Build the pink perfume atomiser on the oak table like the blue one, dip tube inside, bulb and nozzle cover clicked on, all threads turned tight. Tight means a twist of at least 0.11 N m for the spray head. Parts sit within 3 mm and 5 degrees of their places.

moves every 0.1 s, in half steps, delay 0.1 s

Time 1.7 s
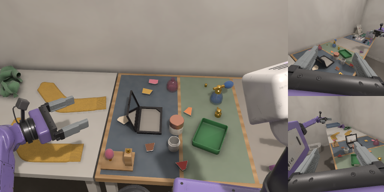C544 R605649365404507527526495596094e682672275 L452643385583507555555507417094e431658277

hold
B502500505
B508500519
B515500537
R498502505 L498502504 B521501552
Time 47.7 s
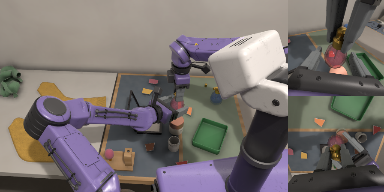C544 R531678435500600500512500401027e592600383 L532688437568533566570500428075e440622359

L488492489
L474486475
L453476454
L434468439499500502500
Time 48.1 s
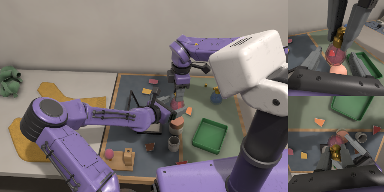C544 R531678435500600500512500401027e592600383 L530687434567533566570500429075e439622357

L410464445496500505500
R501498498500498500500 L391462461492502509500
R512500505500484500500 L377466488489502509500
R525506511500468500500 L369472510487502512500
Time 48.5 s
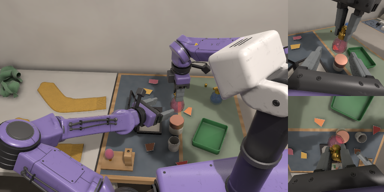C544 R531678435500600500513500401027e592600383 L515681426566537565570501429075e427622340

R541510517500442500500 L362482515485502514500e456574414
R553514522500420500500 L360490502484502515500e466570417
R560516526500400500500 L365504472486502517500
R561516524500388500500 L374518440486502517500
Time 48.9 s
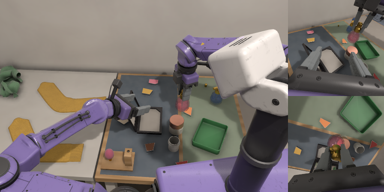C544 R536680438500600500539500408027e597601385 L495678428564545562569500428075e419634324

R561516524500380500500 L391532412486502517500
R560518523500376500500 L405542396484502515500
R557520523500376500500 L420548385484502515500
R557522523502376501500e546518514 L428550381484502515500
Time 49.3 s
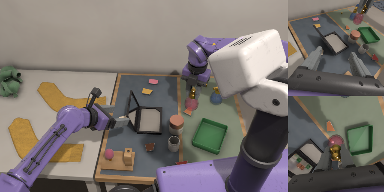C544 R548683442500600500592500460027e607604389 L475683413561556556568500427075e416653305

R557522523502376501500 L434550384485502514500
R558526522503374500500 L440546389488502514500
R555528522501374498500 L450540406489502512500
R555534522501376498500 L459532422
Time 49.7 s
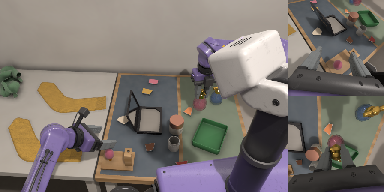C544 R556687446499600500598501521027e615607391 L465689397557563552567500426075e425674287

R553542522500384500500 L471524445493500505500
R550548522500396500500 L479516463495500503500
R542554518500422500500 L489510479
R533554513500450500500
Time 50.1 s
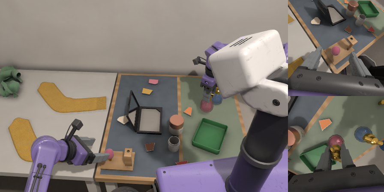C544 R566695450500600500558500581027e622612394 L460694386555567550567500426075e431678278

R520546507 L498502496
R510534504
R504518501
hold
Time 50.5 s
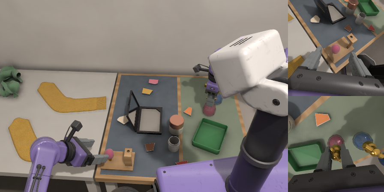C544 R569702451500600500545500589027e624617395 L459694385555568549567500426075e432678277

hold
hold
R501500498500500500520 L500500500500500500481
hold
hold
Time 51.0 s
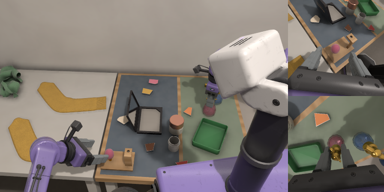C544 R569703451500600500545500589045e624617396 L459694385555568549567500426060e432678277

R500500500
R500490500 L502502501
R500472500 L506510505
R500442500501504498500e495468485 L511520509
R502414501504512495500 L517530514
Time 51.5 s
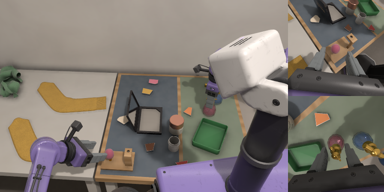C544 R569701451500600500545500589047e624616395 L459695385555568549567500426056e432678277

R501390511511526491500 L520538517
R499380528519546487500 L524544521e494504513
R497376546527564484500 L526546522e494506516
R497380556534576482500 L526546522e493506518
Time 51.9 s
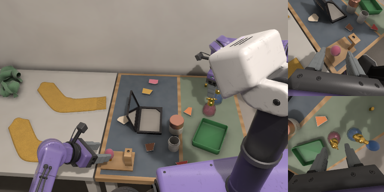C544 R569685453504600505556494583047e622608391 L463701388555568549567500426056e431678279

R495392567541582483500 L523542520e492502515
R494410580547584485500 L518534516e492500515
R493450587552582489500 L514526512e495500512
R493504587556582493500 L511518509
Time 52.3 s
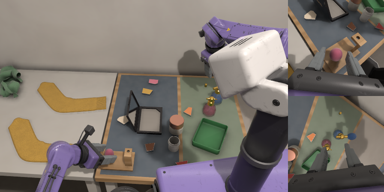C544 R569667463519596521584473546047e610602387 L467708392555568549567500426056e429678281

R494554580558580498500 L508510507
R498584570562578501500
R497600558567572505500
R498608551570568508500
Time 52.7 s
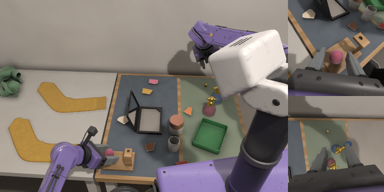C544 R568671477536586537593464493047e597608390 L468710393555568549567500426056e429678283

R497610546569562510500
R499610541565554511500
R497602537556544512500
R498590530546532511500
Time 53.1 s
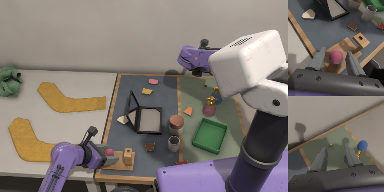C544 R567688485549570552583480448047e587619394 L468710393555568549567500426056e429678283

R499570523533522508500
R500550516522514506500
R499530510513508503500
L500500500
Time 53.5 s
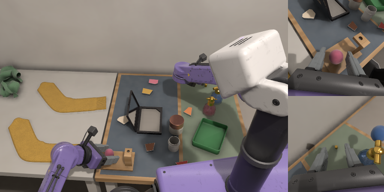C544 R567701490555561558574498432047e581631396 L468710393555568549567500426056e429678283

hold
hold
R501502498
hold
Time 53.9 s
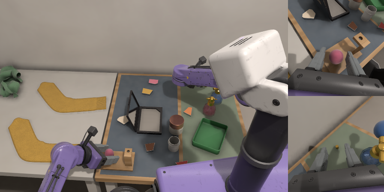C544 R567702490555559558573500431047e581634396 L468710393555568549567500426056e429678283

hold
R505508504500500500483
R509516511
R518530519
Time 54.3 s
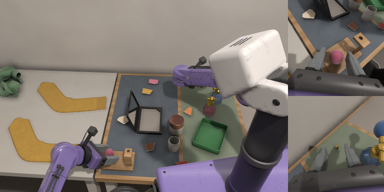C544 R567703490555559558573500431046e581634397 L468710393555568549567500426056e429678283

R523538525
R529546528
R527546529
R526542525
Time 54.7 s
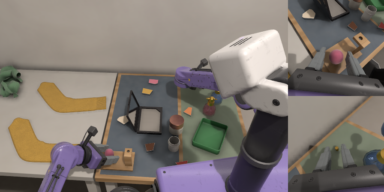C544 R570708494555560558573500431030e582640398 L468710393555568549567500426056e429678283

R521534521
R515524516
R509516511
hold
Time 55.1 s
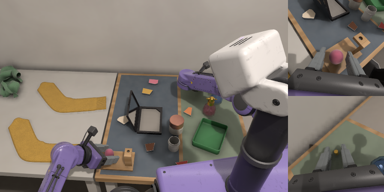C544 R574715498555560558572500431030e583648399 L468710393555568549567500426056e429678283

hold
hold
R500500500
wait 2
R500500500500500500470 L500500500500500500460
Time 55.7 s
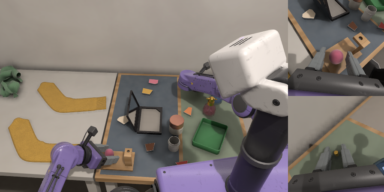C544 R575716498555559558573500431030e583650399 L468710393555568549567500426056e429678283

L500500500500500500460
L500500500500500500460
hold
R500490500502500501500 L500490500
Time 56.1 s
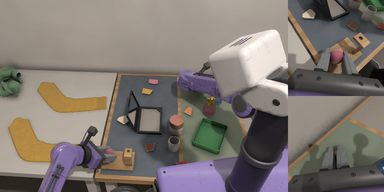C544 R575716498555559558573500431011e583650399 L468710393555568549567500426033e429678283

R500472500503500505500 L501470498502504501500
R499446504505498515500e519424503 L506446502511514509500
R499420507512498529500e537390500 L513422509525532520500e486492519
R501400514517496544500e558374498 L531412522542550531500e477488541
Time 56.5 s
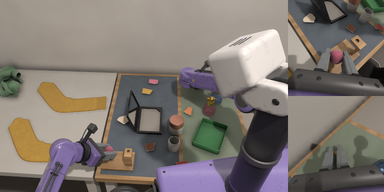C544 R574711499552560560573505432011e584645400 L468705393555568549564504423033e428677283

R501388520518496558500 L554416539552564540500e465476565
R505388510517496568500 L572426552563572547500e454446580
R512396486516498575500 L579436558567578551500e446396586
R515418452515498580500 L582444558570580551500e451360587
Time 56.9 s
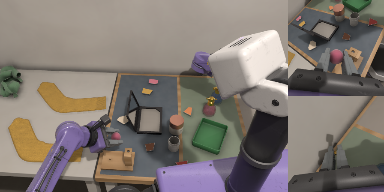C544 R575693501530567568568535435011e596624399 L477692400557566548528540413033e423673292

R516442421511498581500 L582450558573582550500
R516468400504498583500 L580456557576580550500
R514486387499498584500 L579460558577580551500e505350597
R513498381494496583500 L579466558579580553500e518378595
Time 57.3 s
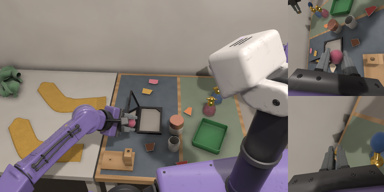C544 R578683489498569572544566439011e620607391 L490683409561564547474573436033e416648308

R513504376490496581500e691548430 L581470560581580553500
R513506376487496576500e692590426 L582476561581580553500
R515506380485496569500e676616420 L582480561583580551500
R516504394486496559500 L583486560583580551500
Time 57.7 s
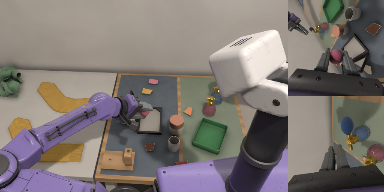C544 R580683469466565569513575435011e650612379 L503678419563561547433574494033e420630324

R515504410487496545500 L583490560583578551500
R511504430491496532500 L583496560586576551500
R508506448493498520500 L582500561586576551500
R505506470495498512500 L584506562587574549500
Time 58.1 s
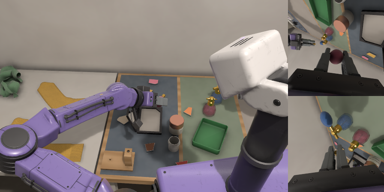C544 R582683454449558564495572431011e670628367 L517677429566559546427540555033e425627340

L587510565587572549500
L588516566585570548500
R501502498 L590520568585568548500e557550587
L590524568582566545500
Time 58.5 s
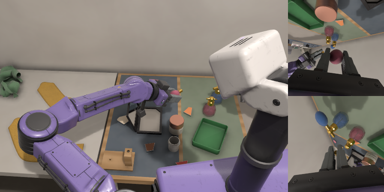C544 R583684451446557562493571430011e673631363 L531679439569556545454486588033e433631355

L588524566578560542500
L579524561568550535500
L567520554556540527500
L554518542541528520500
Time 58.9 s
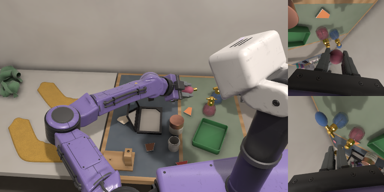C544 R583684451447557562493571430011e673632363 L546682450572553544492442581033e443640368

L537512530528518514500
L521508518518510507500
hold
L502502504
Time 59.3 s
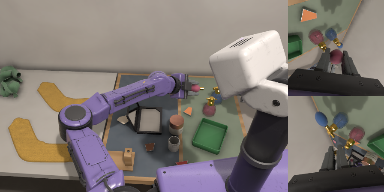C544 R583684451446557562493571430011e673632363 L552684454573552545506430571033e450644373

hold
hold
R500510500 L500510500
R500520500 L500520500
R500536500 L500538500500502503500
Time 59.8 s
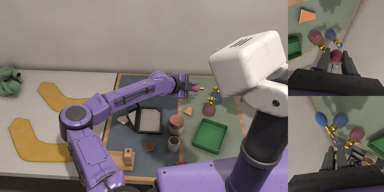C544 R583684451447557562493571430011e673632363 L552685455573551545506429571033e451645374

R497548500500502500500 L502550501
R493556499 L504558501
R487554499 L510554501
R482542503e493528523 L517544499500502500500e516528506
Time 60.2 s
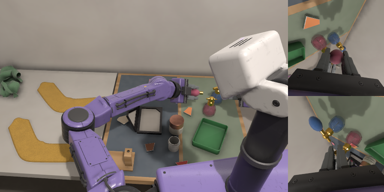C544 R583692451447557563493571430011e673634366 L552692455573552544508429570033e452648374

R479530503 L521530497e516520509
R483518501 L518518497e515510508
R487508499 L514508499e510500506
R493502499502500501500 Le504500501
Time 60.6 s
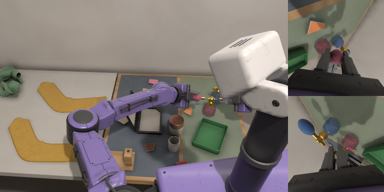C544 R580698452447557563493571429011e671638369 L555698455573552544508430570033e454652376

R496500499
hold
hold
R500500500
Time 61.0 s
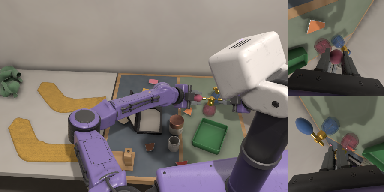C544 R579698452447556563492571430011e671638370 L556699455573552544508429570033e455652376

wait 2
R497500500e502508501 L503498500
R494500500e499510504 L504498498
R492500501e498512506 L507500498
R489500501e495510509 L513500498
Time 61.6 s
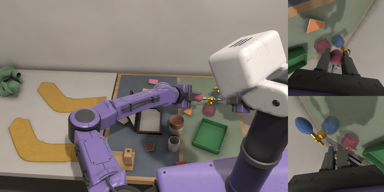C544 R578698452447557563492571430011e671639370 L557698455573552544508429570033e455651376

R485500502e496508510 L515500498
R486500501e494506510 L515500498e513494503
R490500499 Le507498504
hold
